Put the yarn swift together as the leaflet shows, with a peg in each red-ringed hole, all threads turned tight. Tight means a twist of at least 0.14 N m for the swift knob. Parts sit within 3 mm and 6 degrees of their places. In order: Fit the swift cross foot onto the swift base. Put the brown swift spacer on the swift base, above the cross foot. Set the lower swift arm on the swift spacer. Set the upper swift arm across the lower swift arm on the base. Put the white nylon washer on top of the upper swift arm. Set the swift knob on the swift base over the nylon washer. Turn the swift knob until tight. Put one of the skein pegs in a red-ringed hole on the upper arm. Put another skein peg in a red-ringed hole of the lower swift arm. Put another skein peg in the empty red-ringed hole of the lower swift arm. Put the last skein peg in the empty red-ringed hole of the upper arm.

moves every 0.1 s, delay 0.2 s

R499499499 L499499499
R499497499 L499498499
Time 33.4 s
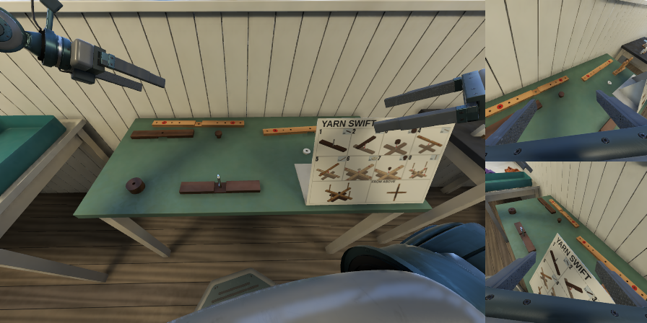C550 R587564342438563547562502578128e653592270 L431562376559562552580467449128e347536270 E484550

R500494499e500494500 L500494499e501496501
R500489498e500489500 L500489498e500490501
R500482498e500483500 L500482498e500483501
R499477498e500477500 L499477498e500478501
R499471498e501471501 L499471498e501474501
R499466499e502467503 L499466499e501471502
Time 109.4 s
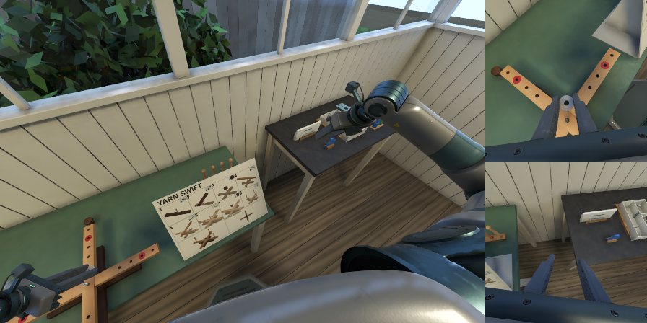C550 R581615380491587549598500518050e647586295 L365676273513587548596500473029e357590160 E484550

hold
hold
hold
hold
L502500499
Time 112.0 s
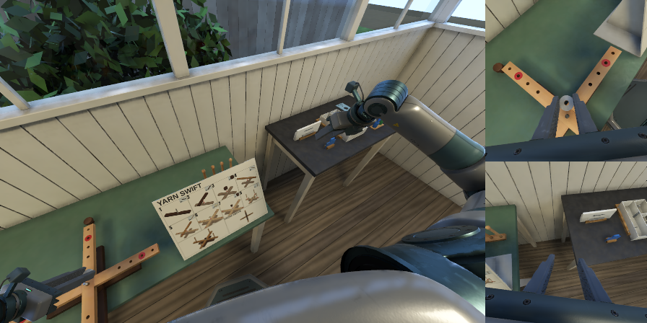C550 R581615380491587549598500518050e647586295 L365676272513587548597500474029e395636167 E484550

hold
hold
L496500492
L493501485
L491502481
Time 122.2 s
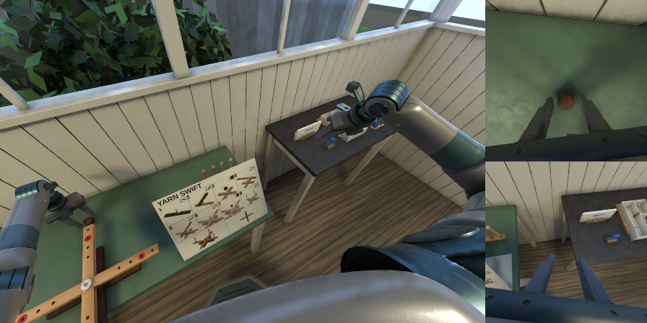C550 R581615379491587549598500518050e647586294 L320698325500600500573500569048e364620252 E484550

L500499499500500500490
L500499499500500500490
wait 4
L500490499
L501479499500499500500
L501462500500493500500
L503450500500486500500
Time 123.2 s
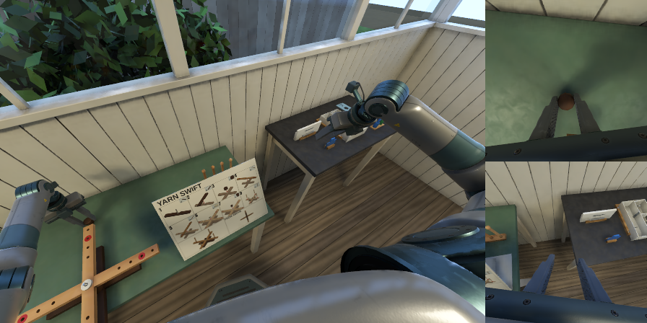C550 R581615379491587549598500518050e647586294 L320698325500600500573500568033e364620253 E484550

L506447498500480500500e486487491
L510450494500477499500e483485486
L516458488500476499500e483488479
L521464481500476499500e483490472
L527471472500475499500e482490463
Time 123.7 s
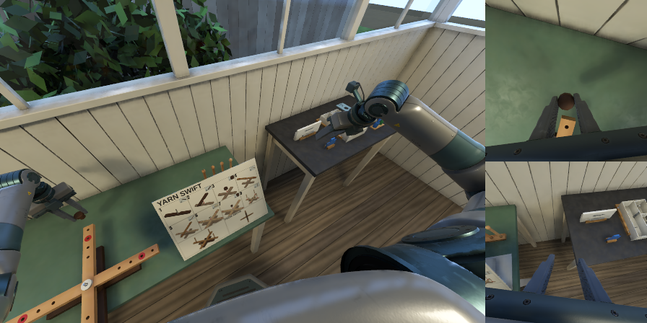C550 R581615379491587549598500518050e647586294 L322679325499600500556500583033e357615246 E484550

L532476464500475499500e480487455
L538482456500475498500e482487448
L542486449500476498500e483485443
L545490444499478498500e486483441
L545494442499479498500e490485442
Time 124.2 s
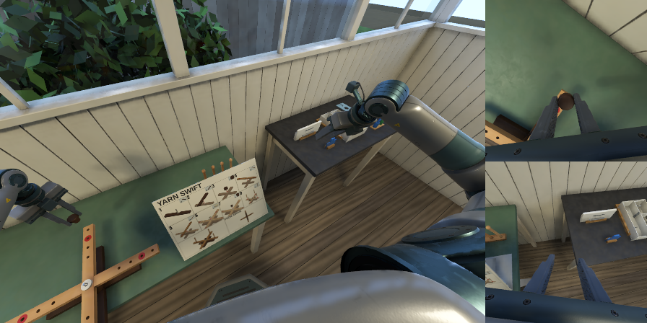C550 R581615379491587549598500518050e647586294 L333668312499600501524499597033e350611226 E484550

L545498441499481498500
L545502440499482498500
L544507440499483498500
L542511441499484499500
L537519447499486499500
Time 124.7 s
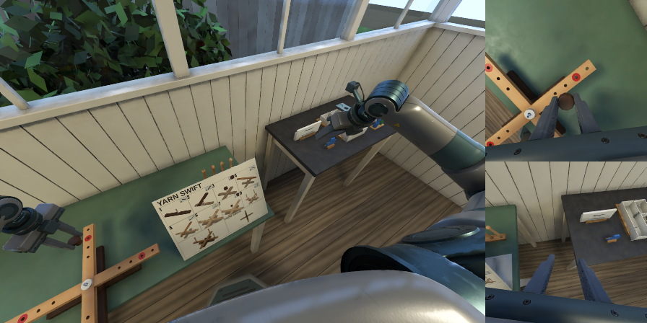C550 R581615379491587549598500518050e647586294 L351666290499600501496499600033e348605202 E484550

L531524456500489499500e516507461
L520520472500493499500e513509475
L510511485
hold
hold
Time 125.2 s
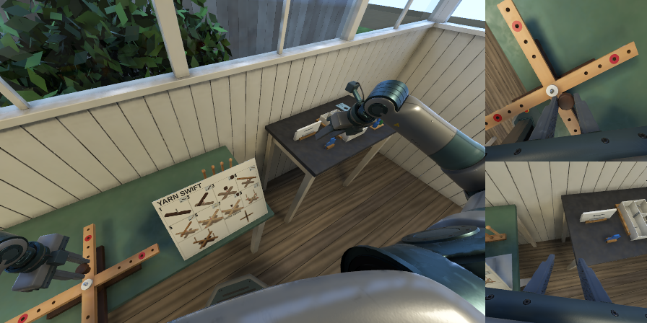C550 R581615379491587549598500518050e647586295 L364674272500600501479499598033e352606187 E484550

hold
hold
L498501490
L496502483
L494503478
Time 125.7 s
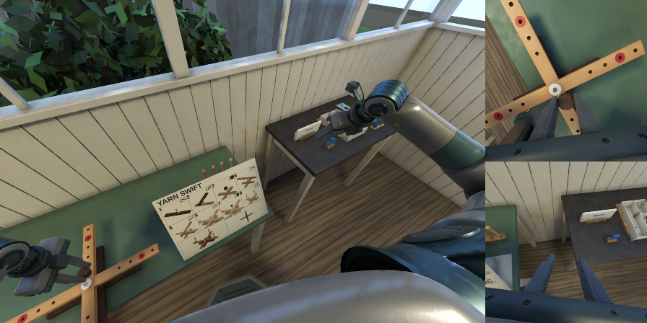C550 R581615379491587549598500518050e647586294 L364674271501600500479500598033e352606187 E484550

L494503479
L496504486499500501500
L498505492
hold
L500502499
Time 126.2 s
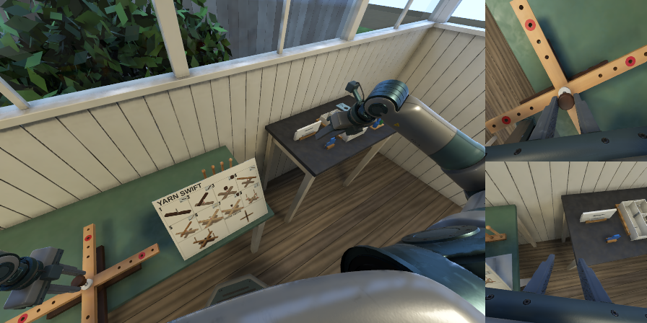C550 R581615379491587549598500518050e647586295 L362675265501600500479500598033e353603180 E484550

hold
hold
hold
hold
L500500499501500499500
L500501499
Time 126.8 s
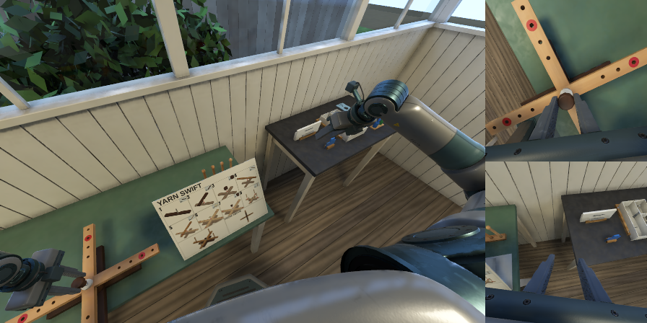C550 R581615379491587549598500518050e647586295 L362676264500600500479500598033e353603180 E484550

L500503499
L500505499
hold
hold
hold
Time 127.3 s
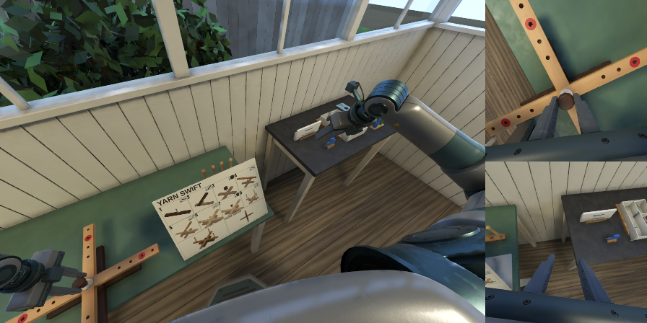C550 R581615379491587549598500518050e647586295 L362678264501600500479500598033e353603179 E484550

hold
L500502499
L500504499500504500500
L500504500500522500500
L500502499500544500500
L500502499500561500500
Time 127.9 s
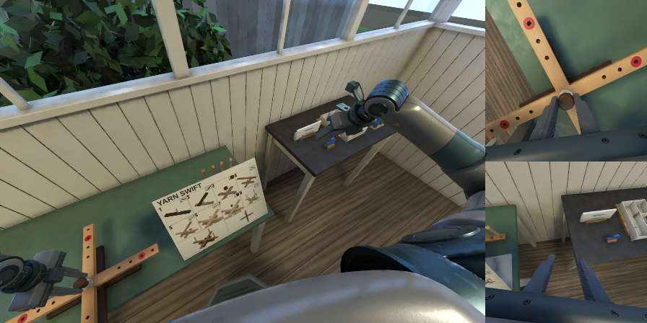C550 R581615379491587549598500518050e647586294 L362679264501600500481500598033e354604179 E484550

L500502499501569500500
L500502499501571500500
L500502499501572500500
L500502499501572500500
L500502499501572500500
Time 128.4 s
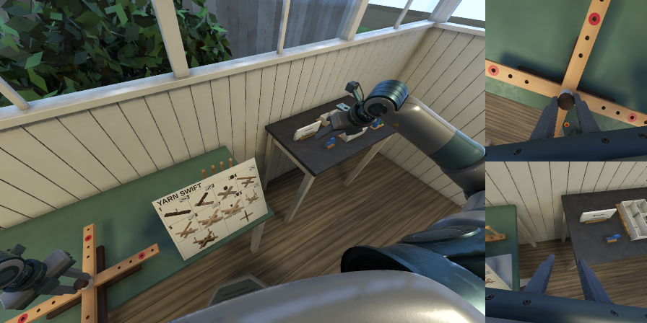C550 R581615379491587549598500518050e647586295 L362679264500600500569500572033e344588185 E484550

L500502499501572500500
L500502499501572500500
L500502499501572500500
L500502499500573500500
L500502499500573500500
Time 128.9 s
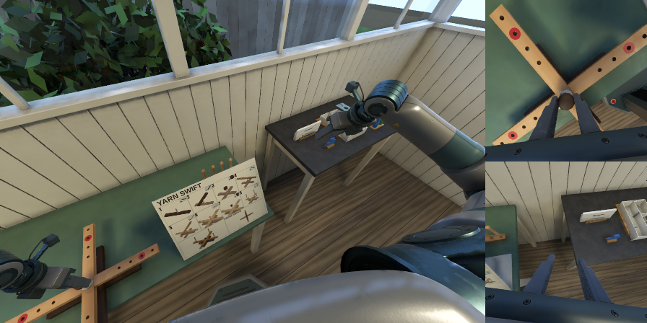C550 R581615379491587549598500518050e647586295 L362679264500600500598500480033e339577190 E484550

L500502499500572500500
L500502499500572500500
L500502499500572500500
L500502499501572500500
L500502499501572500500
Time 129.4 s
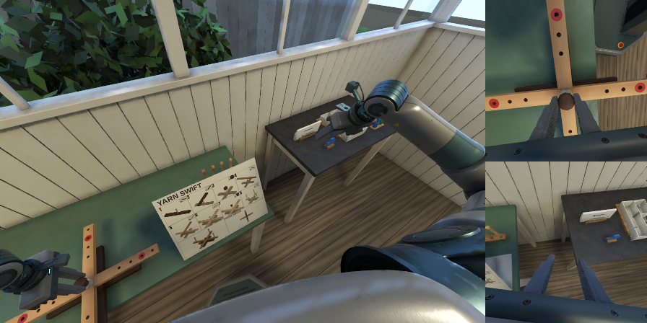C550 R581615379491587549598500518050e647586295 L362679264500600500544500410033e337574192 E484550

L500502499501572500500
L500502499500572500500
L500502499501573500500
L500502499501573500500
L500502499501573500500
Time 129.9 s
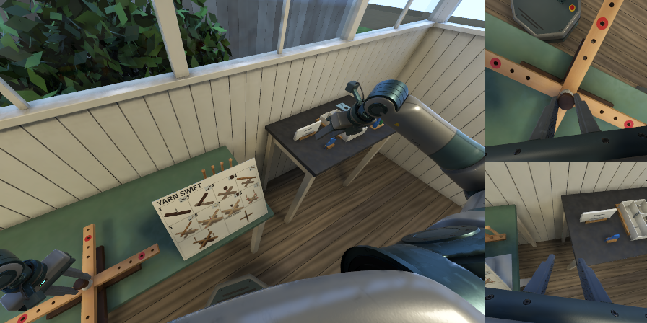C550 R581615379491587549598500518050e647586295 L362679264500600500447500415033e337571194 E484550

L500502499501568500500
L500502499501549500500
L500502499500528500500
hold
hold
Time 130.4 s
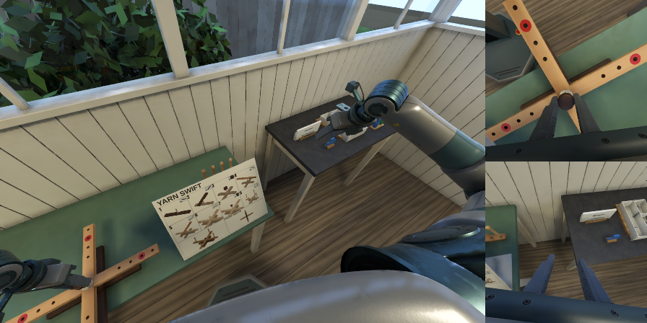C550 R581615379491587549598500518050e647586295 L362679264500600500401500488033e336570195 E484550

hold
hold
L500502499500500500513
hold
hold
hold
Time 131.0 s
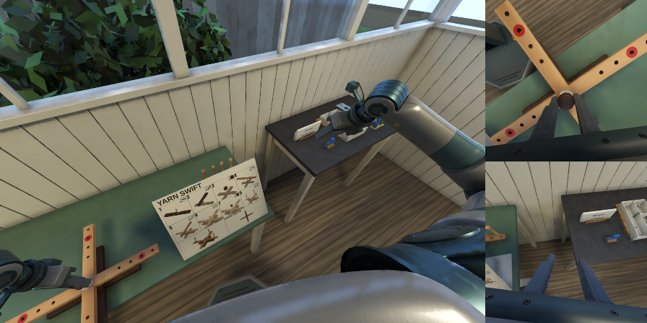C550 R581615379491587549598500518050e647586295 L362679264500600500400500494035e336570195 E484550

L501499499500488500500
L501499499500467500500
L501499499500446500500
L500499499500434500500
L500499499500430500500
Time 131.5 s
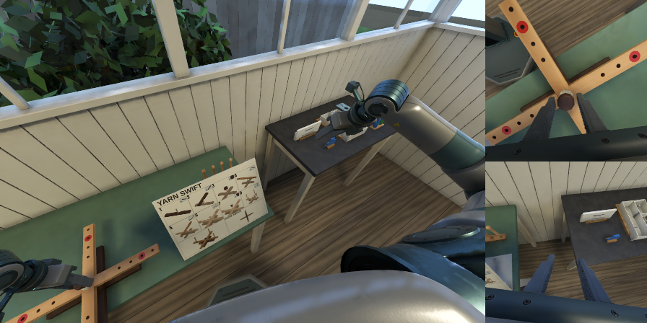C550 R581615379491587549598500518050e647586294 L362680264500600500402500482046e337570194 E484550

L500499499500429499500
L501499500500429500500e502507496
L501499499500429500500
L501499499500429500500
L500499499500429500500
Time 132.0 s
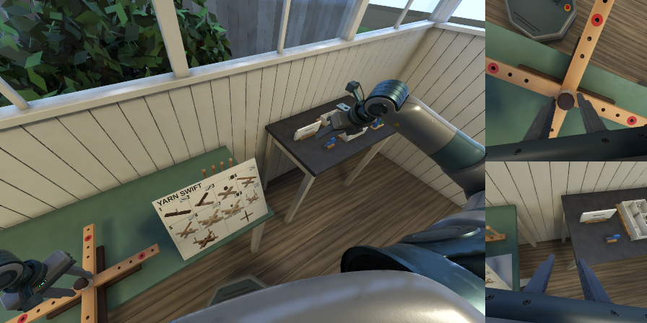C550 R581615379491587549598500518050e647586294 L362680264501600500468500405046e337572193 E484550

L500500499500429500500
L500500499500428500500e504511494
L500499499500428500500
L500499499500428500500
L500499499500429500500
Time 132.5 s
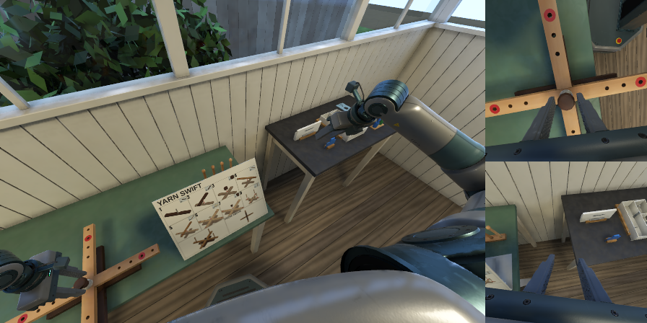C550 R581615379491587549598500518050e647586294 L362680264501600500563500423046e338575191 E484550

L500499499500429500500
L501499499500429500500
L500499499500429500500
L501500499499429500500
L500500499499429500500e514532487
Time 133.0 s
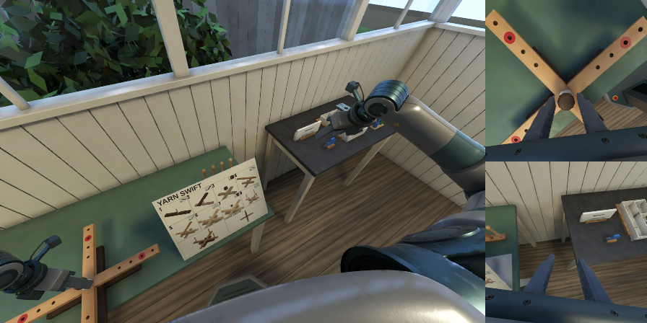C550 R581615379491587549598500518050e647586294 L362680264501600500600499502046e340578189 E484550

L500500499499429500500
L500499499500429500500
L500499499500428500500
L501499498500428500500
L500499499499429500500
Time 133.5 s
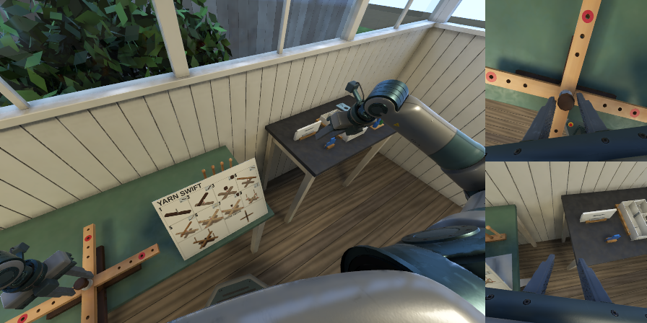C550 R581615379491587549598500518050e647586294 L362679264501600500552499586046e345590184 E484550

L500499499499429500500
L500500499499429500500
L500500499499429500500
L501500499499441500500
L501499499499462501500
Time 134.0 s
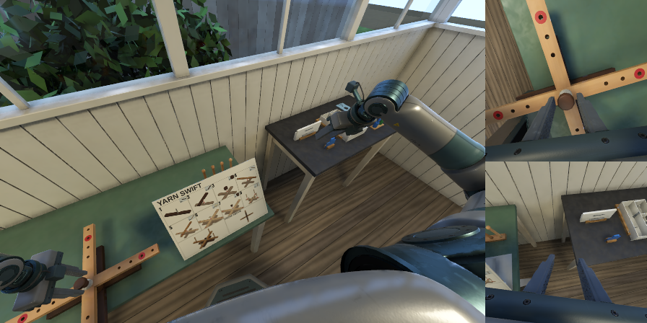C550 R581615379491587549598500518050e647586295 L362679264501600501446500584046e359611179 E484550

L500499499
hold
hold
hold
L500500499500500500474
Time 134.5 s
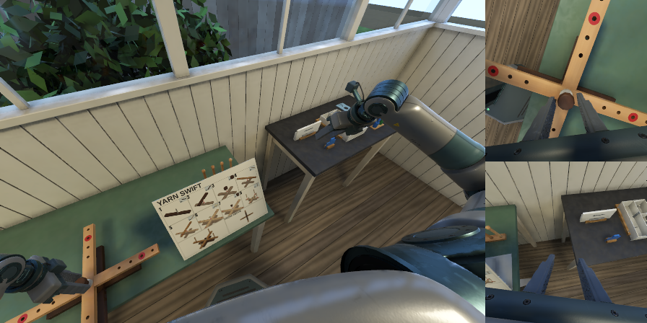C550 R581615379491587549598500518050e647586294 L362679264500600500415500553046e363617179 E484550

hold
hold
hold
L500500499500504500500
L500500499500523500500
L500500499501544500500
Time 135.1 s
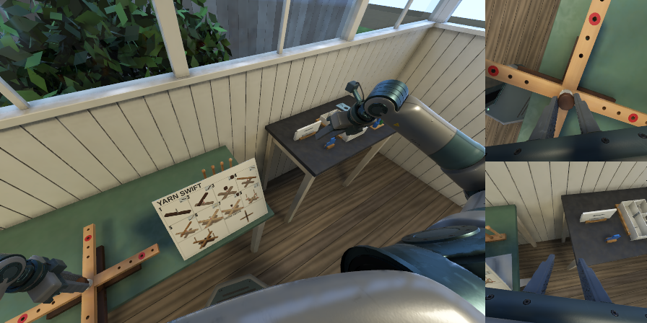C550 R581615379491587549598500518050e647586295 L362679264500600500415500553033e363617179 E484550

L500500499501561500500
L500500499500568500500
L500500499500570500500
L500500499501571500500
L500500499501571500500
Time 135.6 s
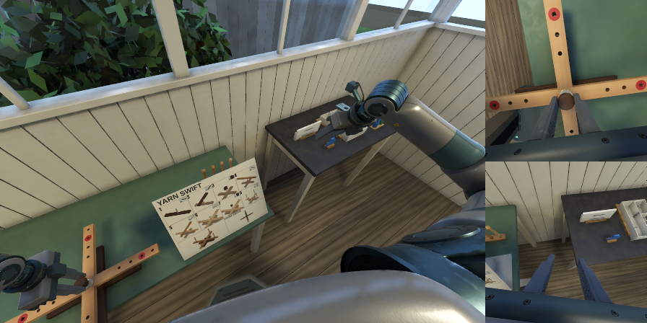C550 R581615379491587549598500518050e647586295 L362679264501600500459500591033e355607180 E484550

L500500499501572500500
L500500499501571500500
L500500499501571500500
L500500499501571500500
L500500499501571500500
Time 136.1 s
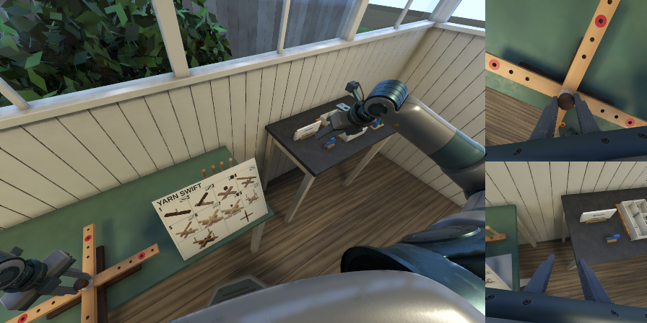C550 R581615379491587549598500518050e647586295 L362679264501600500555500584033e345590184 E484550

L500500499501571500500
L500500499501571500500
L500500499501572500500
L500500499500572500500
L500500499500572500500
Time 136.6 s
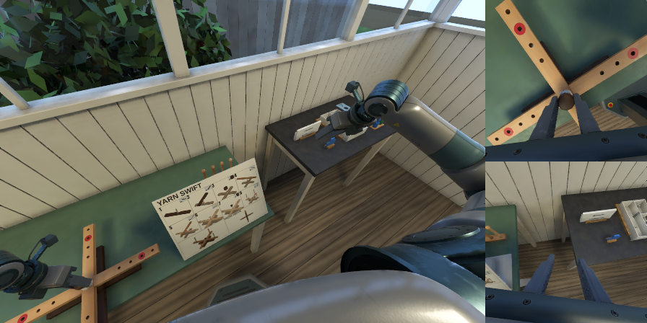C550 R581615379491587549598500518050e647586295 L362679264500600500600500498033e339578189 E484550

L500500499500571500500
L500500499500571500500
L500500499500571500500
L500500499500571500500
L500500499500571500500
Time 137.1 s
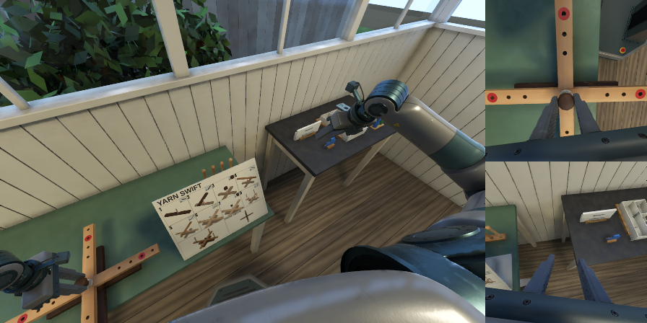C550 R581615379491587549598500518050e647586294 L362679264500600500552500414033e338573192 E484550

L500500499500572500500
L500500499501572500500
L500500499501572500500
L500500499501571500500
L500500499501571500500
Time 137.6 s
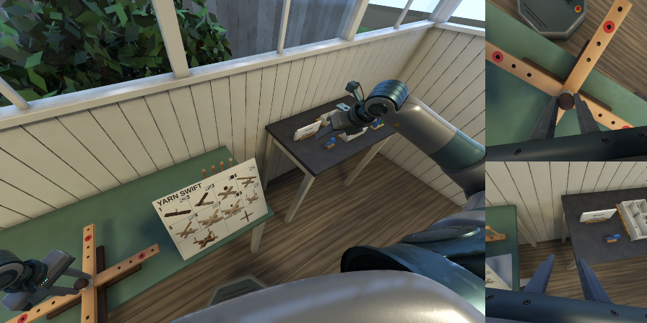C550 R581615379491587549598500518050e647586294 L362680264501600500446500416033e337571194 E484550

L500500499501568500500
L500500499501549500500
hold
L500500499500510500500
hold
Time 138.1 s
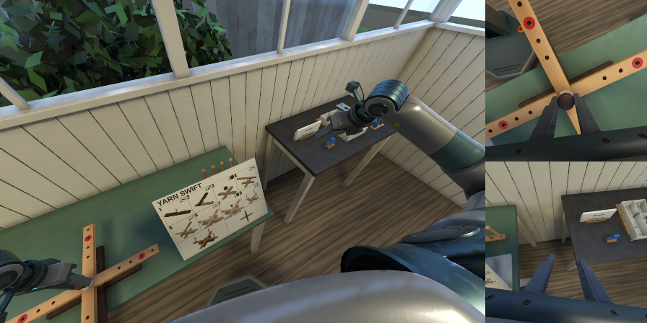C550 R581615379491587549598500518050e647586294 L362680264500600500401500485033e336570194 E484550

hold
hold
L500500499500500500513
hold
hold
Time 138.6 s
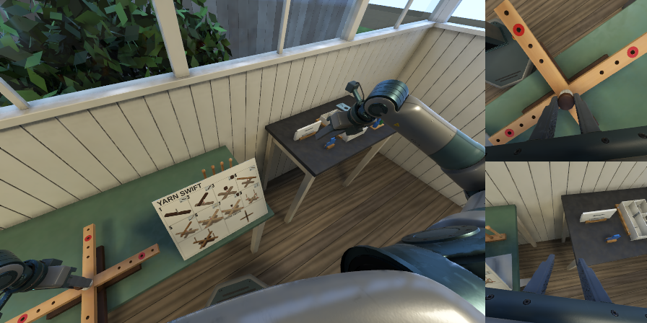C550 R581615379491587549598500518050e647586294 L362680264500600500400500493033e336570195 E484550

hold
L501499499500488500500
L501499499500467500500
L501499499500446500500
L500499499500435500500
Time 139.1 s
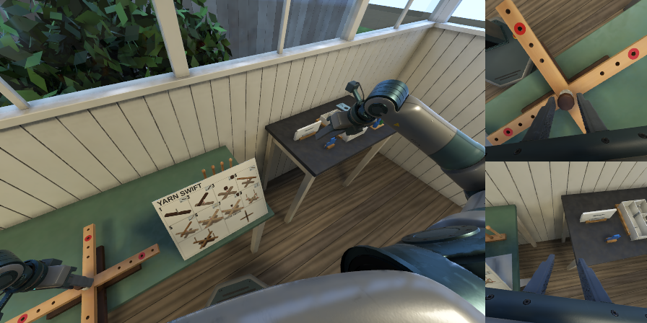C550 R581615379491587549598500518050e647586294 L362680264500600500401500487046e336570195 E484550

L500500499500430500500
L500500499500429500500
L500500500500429500500
L500499500500429500500e502506496
L501499499500429499500
